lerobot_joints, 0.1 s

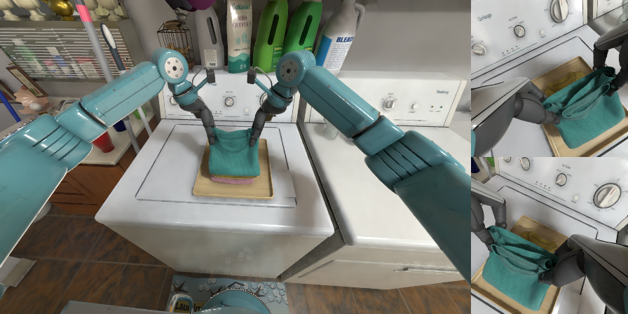R joints 85 13 -58 73 73 -96 64, 535 -14 1037, -51 33 -79, 84 2 -54, 3, tips 14 30 126, 20 48 125, 3 48 126. L joints 87 30 -64 82 83 -92 61, 533 110 1036, -49 -35 -80, -85 -2 53, 0, tips 13 -34 127, 22 -50 125, 5 -49 127. Torso joints 300. Base. Camera 151 6 1356, 69 6 -72, 8 -100 0
{"right_j1.pos": 84.6, "right_j2.pos": 12.9, "right_j3.pos": -58.3, "right_j4.pos": 73.0, "right_j5.pos": 73.3, "right_j6.pos": -96.3, "right_j7.pos": 63.7, "right_grip.pos": 3, "right_thumb_x.pos": 13.7, "right_thumb_y.pos": 30.3, "right_thumb_z.pos": 126.1, "right_index_x.pos": 19.9, "right_index_y.pos": 48.2, "right_index_z.pos": 124.8, "right_middle_x.pos": 3.3, "right_middle_y.pos": 48.4, "right_middle_z.pos": 125.8, "left_j1.pos": 87.0, "left_j2.pos": 30.0, "left_j3.pos": -64.3, "left_j4.pos": 82.0, "left_j5.pos": 83.0, "left_j6.pos": -92.4, "left_j7.pos": 61.2, "left_grip.pos": 0, "left_thumb_x.pos": 13.5, "left_thumb_y.pos": -34.0, "left_thumb_z.pos": 126.9, "left_index_x.pos": 22.0, "left_index_y.pos": -49.7, "left_index_z.pos": 125.5, "left_middle_x.pos": 4.6, "left_middle_y.pos": -48.7, "left_middle_z.pos": 126.5, "t1.pos": 299.7, "forward.pos": 0.0, "left.pos": 0.0, "turn_left.pos": 0.0}

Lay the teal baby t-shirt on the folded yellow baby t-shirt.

{"right_j1.pos": 84.3, "right_j2.pos": 11.1, "right_j3.pos": -58.9, "right_j4.pos": 67.4, "right_j5.pos": 72.7, "right_j6.pos": -94.8, "right_j7.pos": 60.3, "right_grip.pos": 1, "right_thumb_x.pos": 16.8, "right_thumb_y.pos": 55.3, "right_thumb_z.pos": 118.2, "right_index_x.pos": 19.7, "right_index_y.pos": 37.8, "right_index_z.pos": 120.4, "right_middle_x.pos": 4.6, "right_middle_y.pos": 41.2, "right_middle_z.pos": 121.9, "left_j1.pos": 86.3, "left_j2.pos": 27.9, "left_j3.pos": -64.8, "left_j4.pos": 76.7, "left_j5.pos": 82.7, "left_j6.pos": -91.8, "left_j7.pos": 58.2, "left_grip.pos": 1, "left_thumb_x.pos": 16.6, "left_thumb_y.pos": -61.3, "left_thumb_z.pos": 118.5, "left_index_x.pos": 19.8, "left_index_y.pos": -37.6, "left_index_z.pos": 120.5, "left_middle_x.pos": 4.9, "left_middle_y.pos": -41.0, "left_middle_z.pos": 122.8, "t1.pos": 299.7, "forward.pos": 0.0, "left.pos": -0.2, "turn_left.pos": 0.0}
